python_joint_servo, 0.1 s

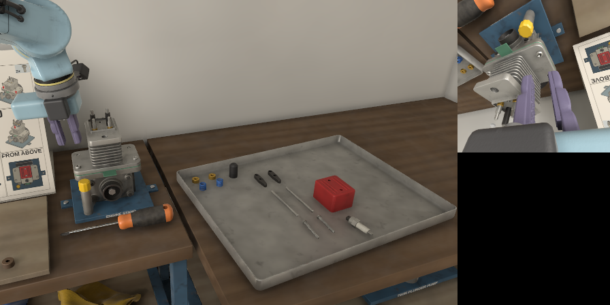R joints -32 43 -71 106 26 67 120, 533 -139 160, 8 -12 -99, 25 96 -10, 17. Torso joints 478. Base. Camera -201 -146 507, 81 -33 -48, -36 -93 3
arm.servo_j([-0.562, 0.749, -1.246, 1.849, 0.461, 1.174, 2.099])
arm.gripper.move(0.017)
torso.move(0.478)
base.move(0.000, 0.000, 0.000)

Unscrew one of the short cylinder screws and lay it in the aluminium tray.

arm.servo_j([-0.538, 0.793, -1.209, 1.876, 0.549, 1.114, 2.098])
